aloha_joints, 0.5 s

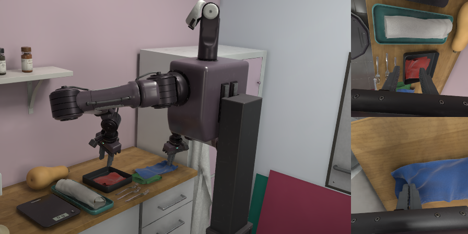R joints -4 2 18 92 -26 -76 15, 461 -320 908, 21 -1 -98, 12 99 2, 2. L joints 78 62 -100 127 -55 -30 55, 416 164 1073, 35 -17 -92, 94 3 35, 40. Torso joints 941. Base. Camera -739 1156 1708, 60 -75 -27, -77 -64 6
[1.361, 1.080, -1.753, 2.217, -0.967, -0.520, 0.958, 0.36, -0.066, 0.030, 0.319, 1.606, -0.459, -1.318, 0.268, 0.02, 0.941, 0.000, 0.000, 0.000]

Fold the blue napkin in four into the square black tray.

[1.361, 1.080, -1.753, 2.217, -0.967, -0.520, 0.958, 0.36, -0.108, 0.039, 0.317, 1.623, -0.442, -1.232, 0.271, 0.15, 0.941, 0.000, 0.000, 0.000]
